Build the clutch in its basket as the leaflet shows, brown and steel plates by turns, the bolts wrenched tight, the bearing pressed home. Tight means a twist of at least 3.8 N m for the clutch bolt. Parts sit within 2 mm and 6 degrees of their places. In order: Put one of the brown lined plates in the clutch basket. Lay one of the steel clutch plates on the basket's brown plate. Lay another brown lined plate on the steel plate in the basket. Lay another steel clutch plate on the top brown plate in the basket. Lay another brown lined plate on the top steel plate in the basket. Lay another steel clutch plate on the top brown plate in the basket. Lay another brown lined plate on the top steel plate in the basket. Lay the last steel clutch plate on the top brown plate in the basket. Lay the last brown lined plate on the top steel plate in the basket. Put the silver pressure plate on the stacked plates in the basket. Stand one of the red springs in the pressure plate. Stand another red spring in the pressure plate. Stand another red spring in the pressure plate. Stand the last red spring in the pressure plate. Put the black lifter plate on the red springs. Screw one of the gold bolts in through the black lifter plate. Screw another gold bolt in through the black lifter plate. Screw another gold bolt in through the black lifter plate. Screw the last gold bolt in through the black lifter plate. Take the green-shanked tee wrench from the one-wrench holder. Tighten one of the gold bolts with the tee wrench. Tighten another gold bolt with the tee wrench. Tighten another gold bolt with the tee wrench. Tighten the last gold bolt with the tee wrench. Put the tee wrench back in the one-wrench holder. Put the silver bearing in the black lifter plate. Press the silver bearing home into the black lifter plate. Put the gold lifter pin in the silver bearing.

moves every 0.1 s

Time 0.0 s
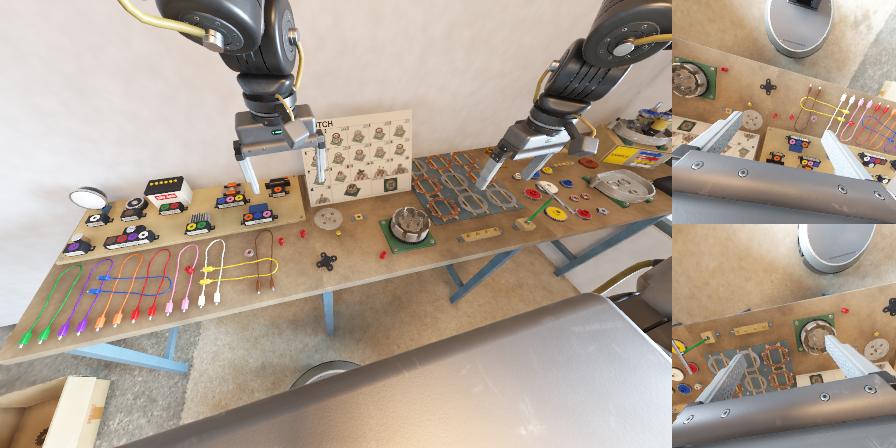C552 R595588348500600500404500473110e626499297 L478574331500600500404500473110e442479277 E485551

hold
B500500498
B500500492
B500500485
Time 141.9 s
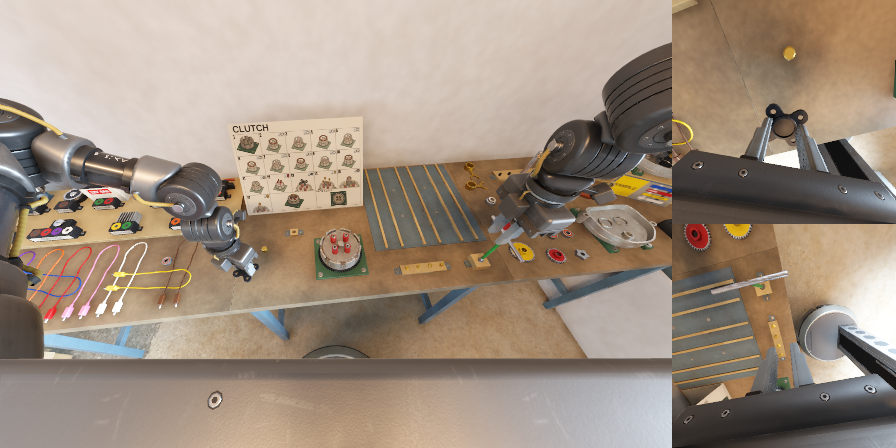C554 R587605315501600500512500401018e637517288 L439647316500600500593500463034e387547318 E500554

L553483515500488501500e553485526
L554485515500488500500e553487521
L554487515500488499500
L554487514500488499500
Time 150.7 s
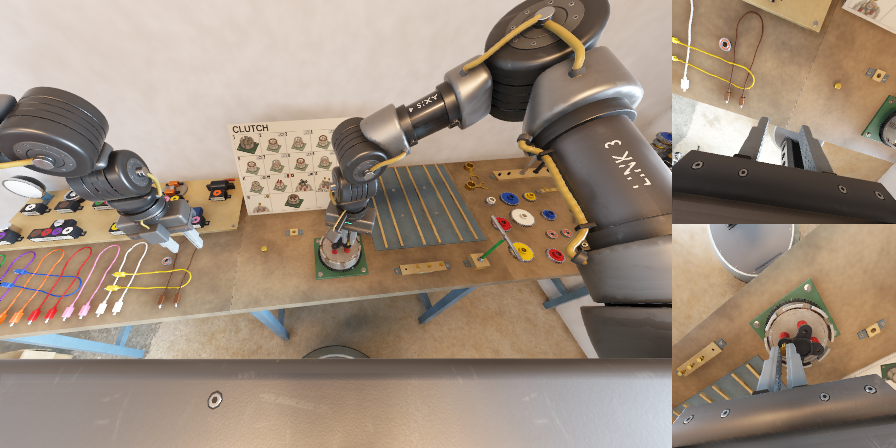C554 R508634330500600500403500526009e559529329 L414617316500600500597500522043e362528292 E500554

hold
hold
R499504499
R498501499
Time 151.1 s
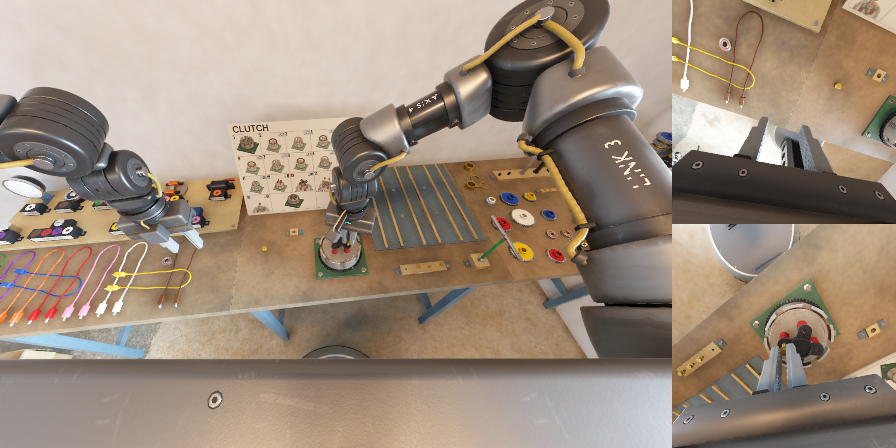C554 R508634330500600500404500526009e559529329 L414617316500600500597500522043e362528292 E500554

R499501498
R501500498
R503499499
R503499500
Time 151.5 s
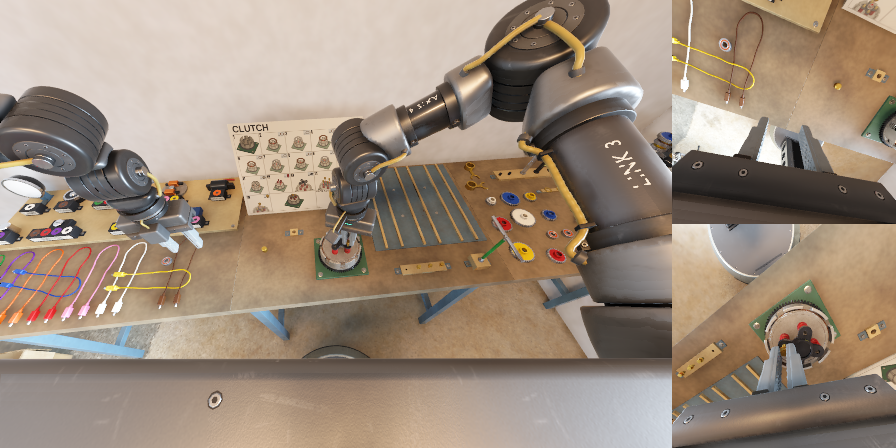C554 R509634329500600500403500526009e559529329 L414617316500600500597500522043e362528292 E500554

R502500502
R501500503
R499500502
R498500501
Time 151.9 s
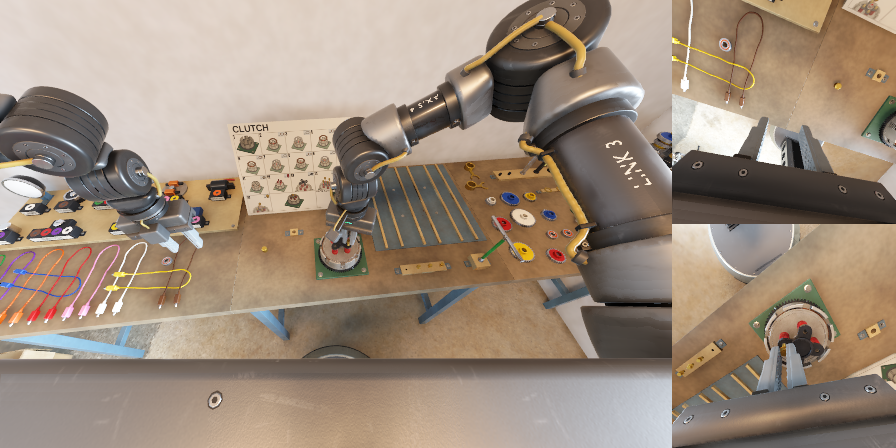C554 R508634330500600500403500526009e559529329 L414617316500600500597500522043e362528292 E500554

R498500500
R499501498
R500503498
R502505499
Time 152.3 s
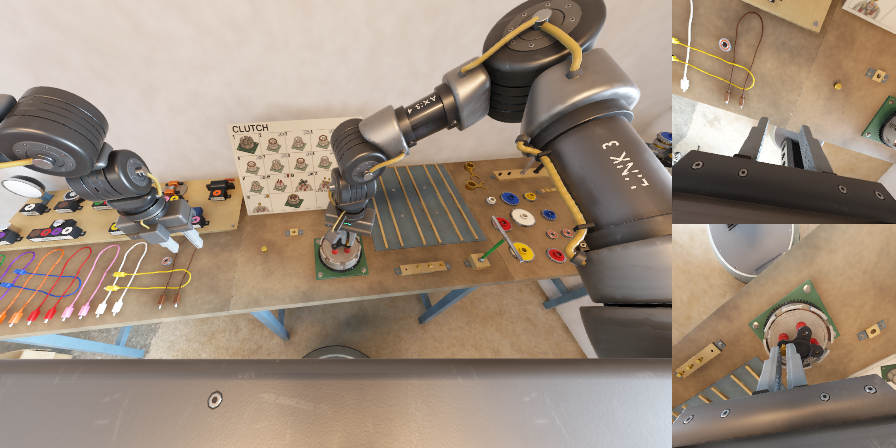C554 R508635330500600500404500526009e559530329 L414617316500600500597500522043e362528292 E500554

hold
hold
hold
R501502500
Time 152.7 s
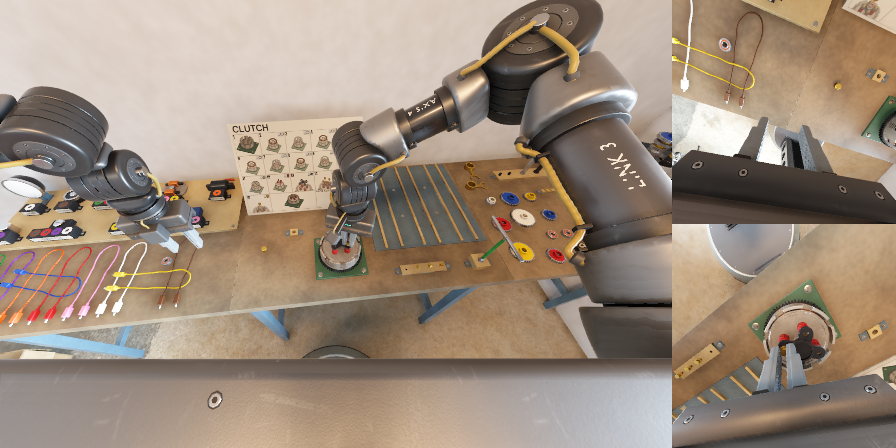C554 R508636330500600500403500526009e559530329 L414617316500600500597500522043e362528292 E500554

R501503500
R500504500
R500504500500504500500
R501502500500524500500
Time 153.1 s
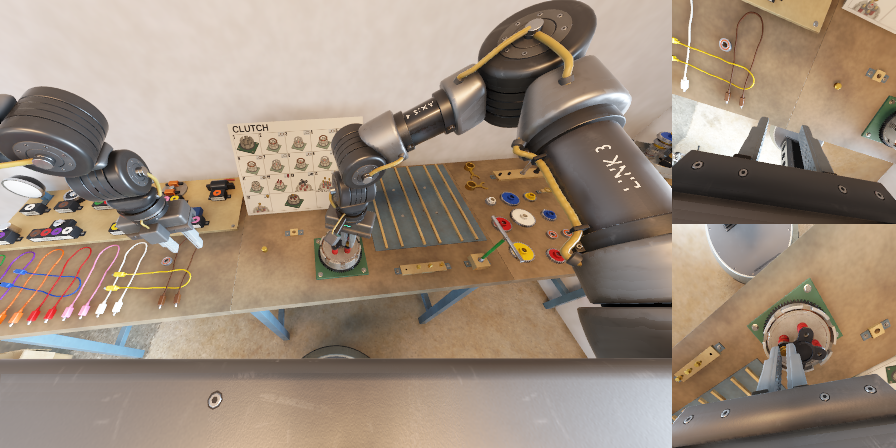C554 R508637330500600500405500532009e559532329 L414617316500600500597500522043e362528292 E500554

R501502500500547500500
R501502500500558500500
R501502500500560500500e503511502
R501502500500562500500
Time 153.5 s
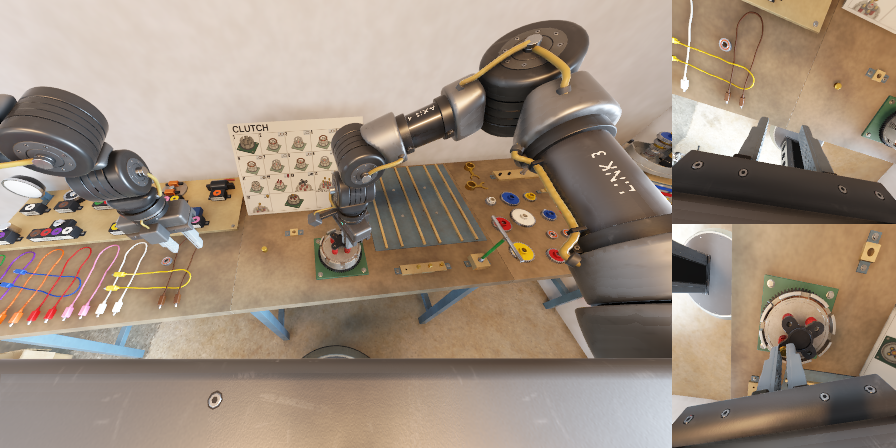C554 R508637330500600500461500592009e561536330 L414617316500600500597500522043e362528292 E500554

R501502500500561500500
R501502500500561500500
R501502500500561500500
R501502500500561500500e502509501
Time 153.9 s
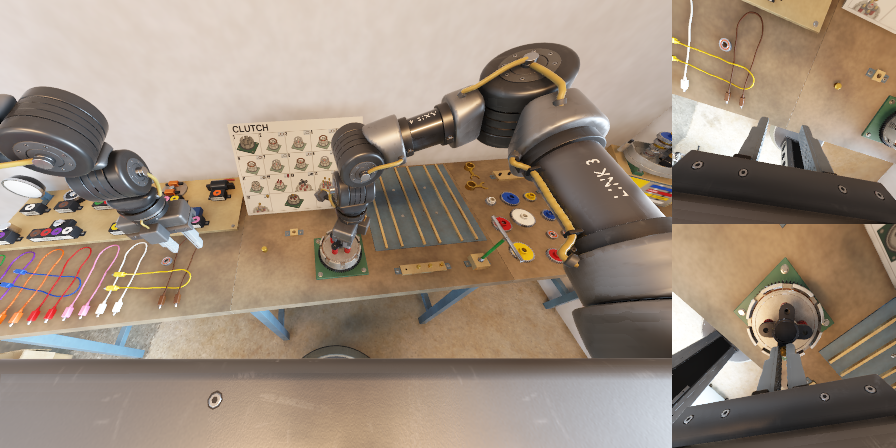C554 R508637330500600500548500588009e563541331 L414617316500600500597500522043e362528292 E500554

R501502500500561500500
R501502500500561500500e499500500
R501502500500562500500
R501502500500561500500e499504500
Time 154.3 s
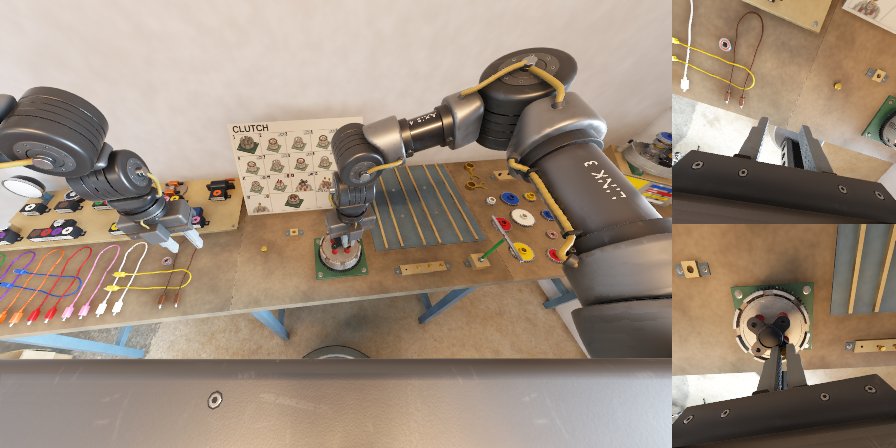C554 R508637330500600501598500518009e563542332 L414617316500600500597500522043e362528292 E500554

R501502500500560500500e499499500
R501502500500561500500
R501502500500561500500e499502500
R501502500499561500500e500498500
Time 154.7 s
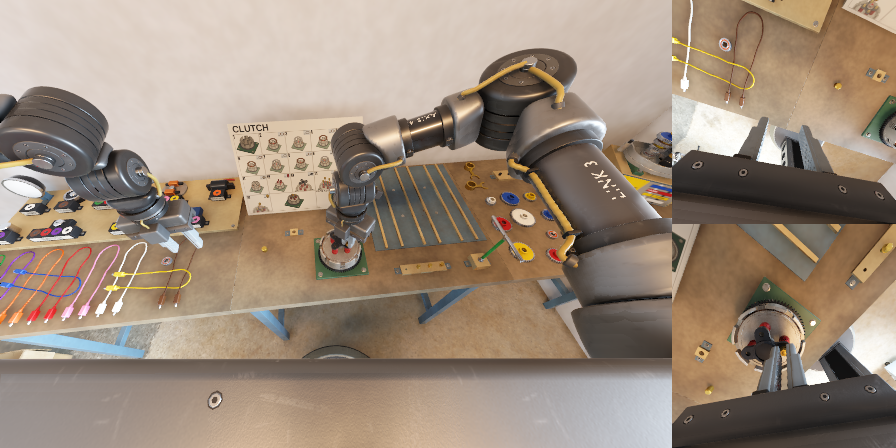C554 R508637330500600500575500434009e563542332 L414617316500600500597500522043e362528292 E500554

R501502500500561500500
R501501500500561500500e499502500
R501501500500561500500e500498500
R501501500500561500500
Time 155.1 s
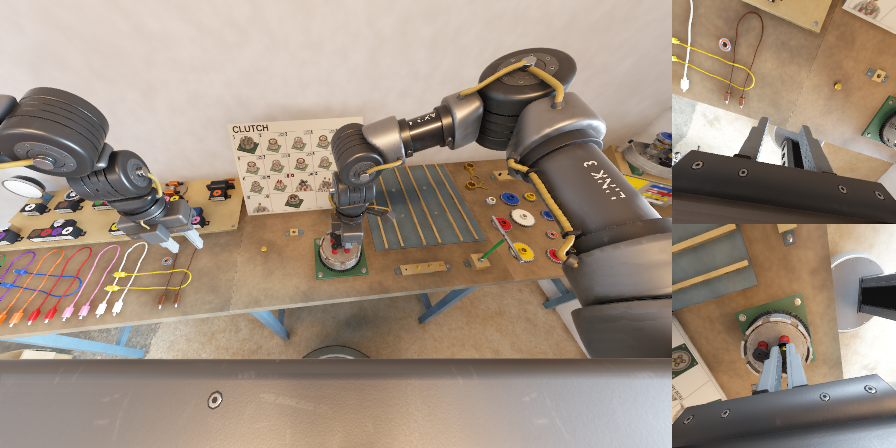C554 R508637330500600500495500400009e563542331 L414617316500600500597500522043e362528292 E500554

R501501500500560500500e500501500
R501501500500559500500e500497500
R501501500500553500510
R501501500500512500500e500500500
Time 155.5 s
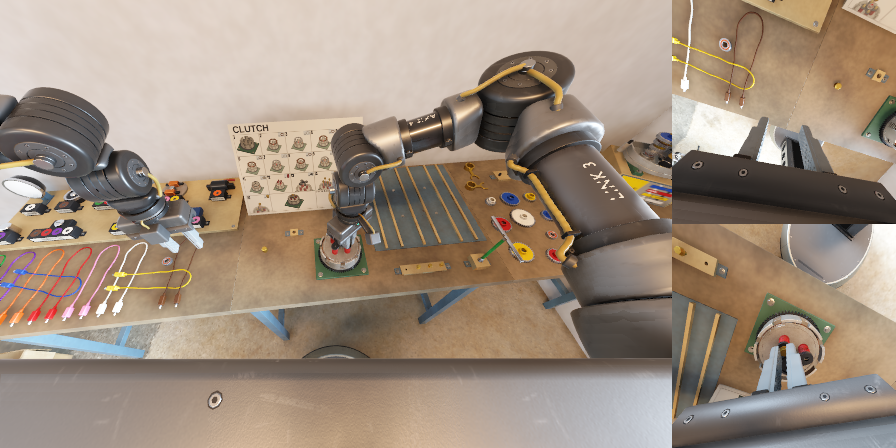C554 R508637330500600500427500432009e564543332 L414617316500600500597500522043e362528292 E500554

R501501500500465500500
R500501500500443500500e494487498
R499500500500440500500
R500499500500439500500
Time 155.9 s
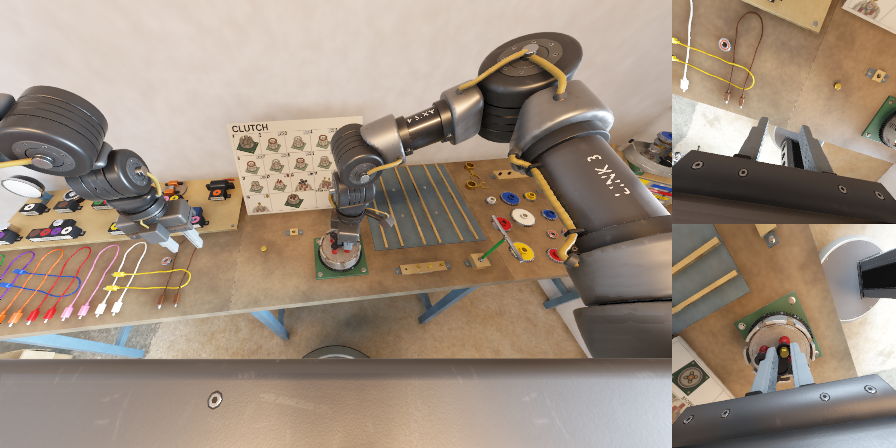C554 R508637330500600500498500400019e562538331 L414617316500600500597500522043e362528292 E500554

R500499500500440500500
R500500500500439500500e494488498
R500500500500440500500
R500500500500439500500
